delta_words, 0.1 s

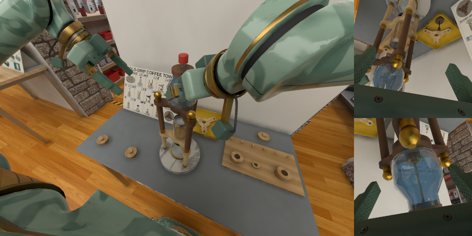R 36 177 265, -29 66 69, -93 -3 -35, 110. L -166 183 341, 59 81 1, -3 1 100, 110. Base. Head 22 46. Camera 1348, 0 72 69, 100 0 0

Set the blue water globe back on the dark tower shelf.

R right 28 up 21 near 7 tipnear 5 ccw 4 tipleft 2 open 1 L left 12 away 18 tipaway 0 B500500500
